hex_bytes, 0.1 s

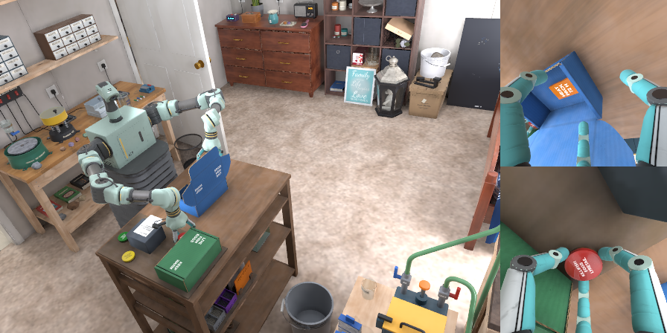R -461 1191 1122, 0 100 0, 16 0 99, 52, tips 0 -33 146, 28 16 146, -32 19 146. L -342 1102 1515, -14 97 -20, 57 24 79, 114, tips 0 65 147, 56 -32 146, -56 -32 147. Base. Camera 2053, -8 60 80, 99 13 0

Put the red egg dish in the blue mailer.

8008057ED800800800BF98008167FB7EF7EF7FA8167ED7FA80080080080080080032E800800800800800800800800800800800800
